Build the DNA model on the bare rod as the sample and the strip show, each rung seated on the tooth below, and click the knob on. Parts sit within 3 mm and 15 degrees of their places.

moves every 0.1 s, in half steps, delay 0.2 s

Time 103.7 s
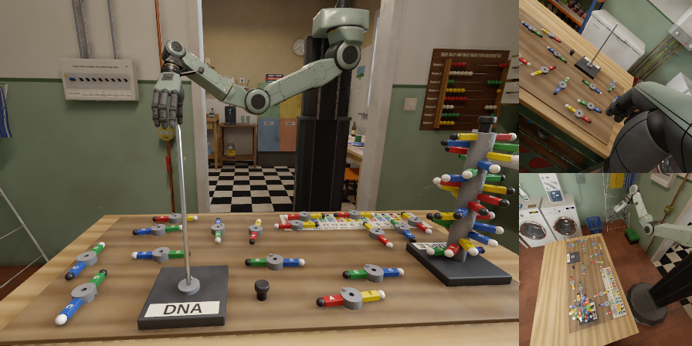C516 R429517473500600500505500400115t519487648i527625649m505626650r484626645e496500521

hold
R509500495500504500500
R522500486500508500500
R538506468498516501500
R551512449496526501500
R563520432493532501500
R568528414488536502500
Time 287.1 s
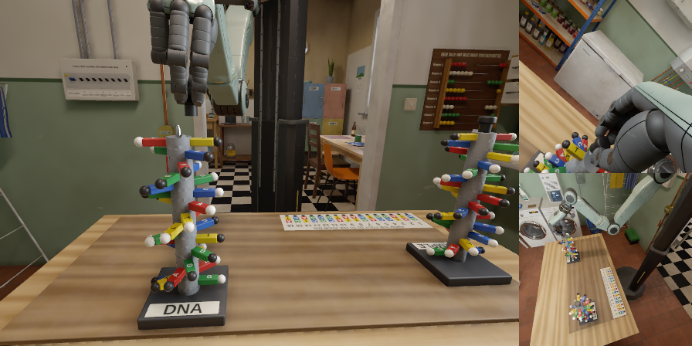C516 R475498347491599493510494401014t520541648i531574649m508575649r487552567e478498446

Rt500506498i499498499m500497499
R500500500t500505499
Rt500504499i500498500m500497499
R500506500t500506498m500496498
R500512500t500508498i499497499m500495498
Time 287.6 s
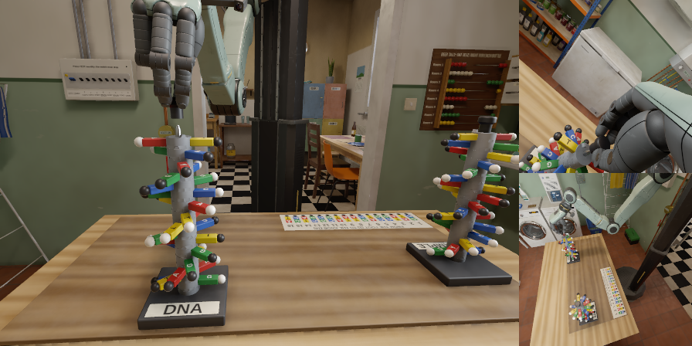C516 R470499347490599494509495401016t519539648i530575649m508575650r487552567e477498446

R500518500t500506499i499498499m500496499
R500520500t500504499m500497499r500500501
R500520500t500505499
R500518500
R500514500t500505499i500499500
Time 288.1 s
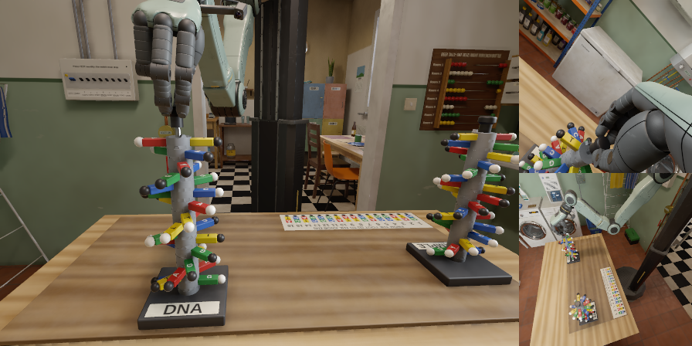C516 R470502347490599494509495401017t519539648i530575649m508575650r487552567e477499447

hold
Rr500499501
Ri500498500
Rt501506499r499500500
Rt501507498r500501499
Rt502516495i499493498m499492497r500500501
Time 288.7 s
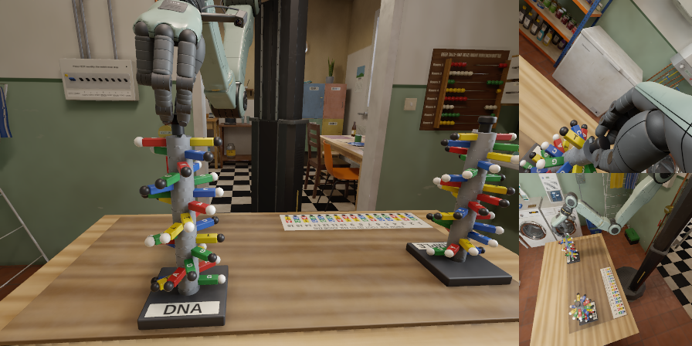C516 R470505347490599494509495401017t519539648i531575649m508575649r487551569e477500449

R499506498t503527490i498488496m499487495
R499508498t504531487i498485494m499484493r500499500
Rt504531487i497485494r500500499
R499510498r500501498
R500514497m499484493
R500518497i498485495
R499524498
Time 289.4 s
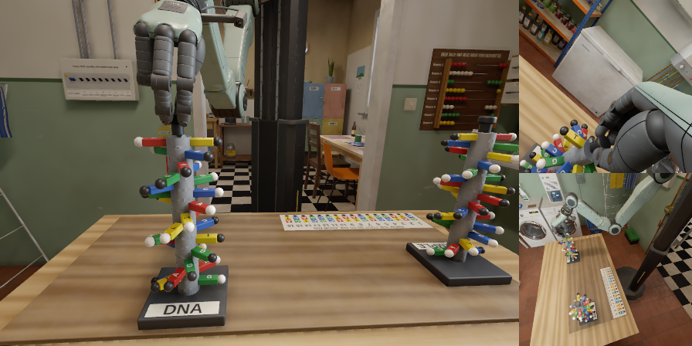C516 R470505347490599494509494401014t519541648i531574649m508574649r486551569e477500449

R499530498
R499536498
R497536497
R499536496
hold
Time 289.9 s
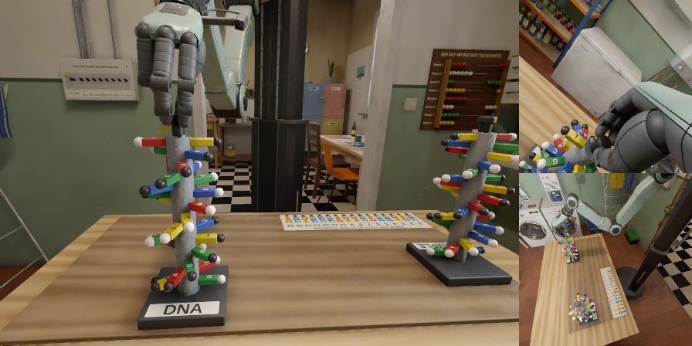C516 R470505347490599492509493401013t519541647i531573649m507574649r486552568e477501450

hold
R497524497
R497514497
R499508496
R499504498
R499502498m501486494
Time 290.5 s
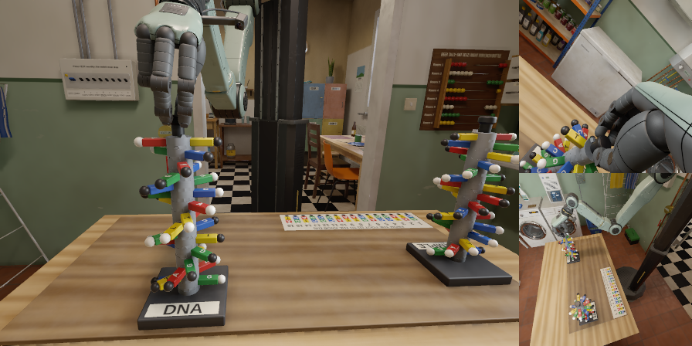C516 R470505347490599493509494401013t519541647i531573649m507574649r486552568e477500449

hold
hold
R500502497t502525491i498489496m499488495
R500500497t501518495i498493498m499491497r500500499
R500498497t501512497i499495499m500494498
R499498498t501509497i499497499m500496498
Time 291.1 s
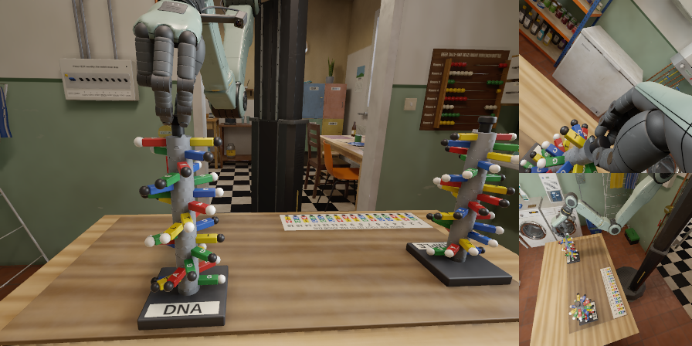C516 R470505347490599494509495401014t520540648i531573649m508574649r486552567e477500449

R499498498t501508498i499498499m500497499
Rt500506498i499499499r500500501
Rt500505499i500499500m500498500
Rt500504499i500499500r500499502
Rt500503499i500499500m500499499
R500498500t500501500m500500499r500499500
Rt500501500i499500500r500501499
R500496500t500500499i500501500m500501500
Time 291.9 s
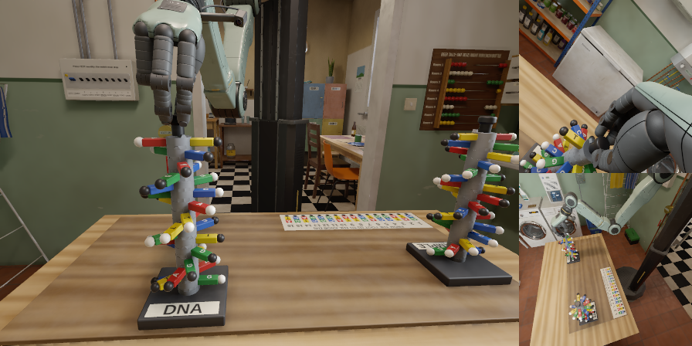C516 R470505347490599494509495401017t520538648i531575650m507575650r486551568e477500448

R500494500t500500499i500502500
R501482504t500499500m500502501
R502468514t500497500i500504500m500504500
R504458541t500492500i500507500m500507500r500498504
R505456569t500490500i500510500m500509500r500499506
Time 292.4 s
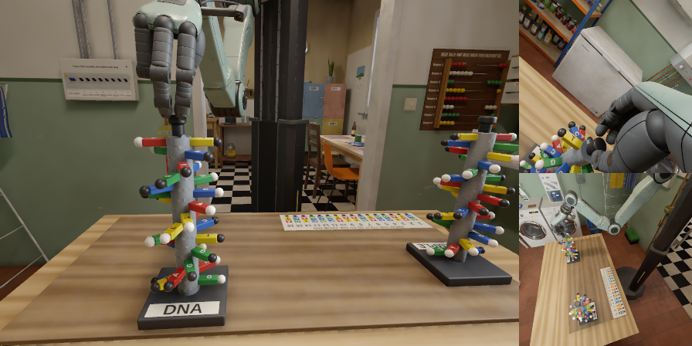C516 R470501348490599494509495401020t520537648i531577650m508576650r486552567e477499448

R508466587t500488500i500512500m500511500r500499506
R508478590i500508500r500499507
R507490570i500504500m501505500
R505498546r500498505
R502500521
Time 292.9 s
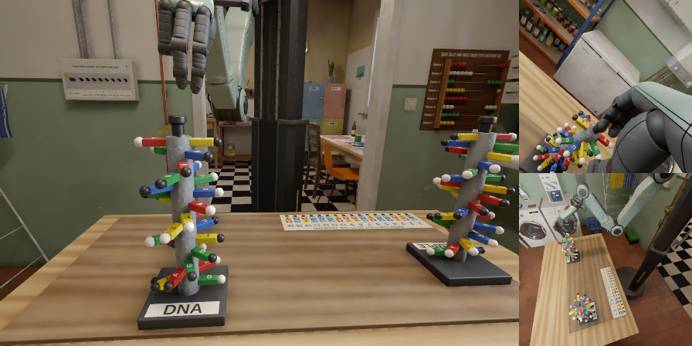C516 R472493365490599493509494401046t520524648i531590650m508589650r486550574e477503454

hold
R500500500502500499500
hold
hold
hold
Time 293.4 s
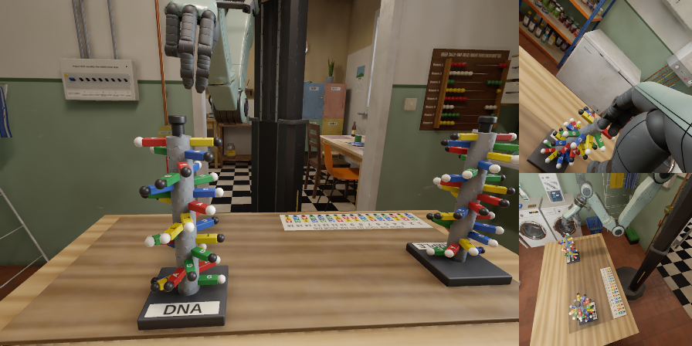C516 R472492372490599494509495401049t520522648i531591650m508591650r486548579e478505456

hold
hold
hold
hold
hold
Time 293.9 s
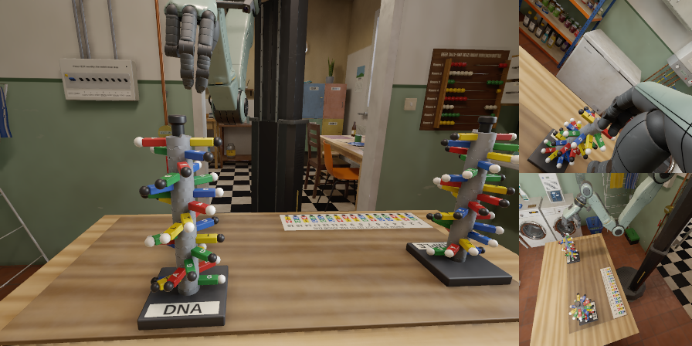C516 R472492372490599494509495401049t520522648i531591650m508591650r486548579e478505456

hold
hold
hold
hold
hold
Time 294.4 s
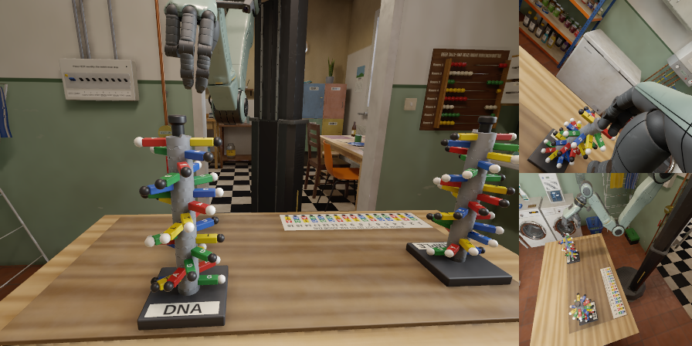C516 R472492372490599494509495401049t520522648i531591650m508591650r486548579e478505456

done
